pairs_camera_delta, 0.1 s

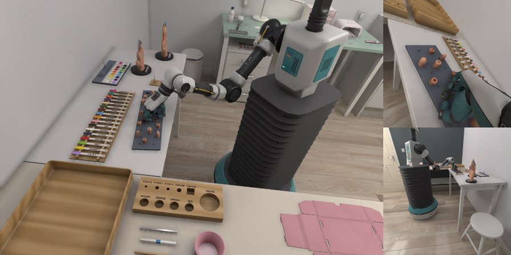R -171 -34 1112, -8 74 66, -84 30 -44, 18, tips 17 24 107, 17 70 108, 6 44 75, -10 40 66, -21 39 60. Base. Camera 1516, 8 -74 -66

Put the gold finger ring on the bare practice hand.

position x=+0 y=+5 z=+5 rotation rx=-0.1 ry=-0.1 rz=+0.1 grip=-1 thumb thumb_x=+0 thumb_y=+0 thumb_z=+0 index index_x=+0 index_y=+0 index_z=+0 middle middle_x=+0 middle_y=+0 middle_z=+0 ring ring_x=+0 ring_y=+0 ring_z=+0 little little_x=+0 little_y=+0 little_z=+0 | base forward=+0 left=+0 turn_left=+0.0
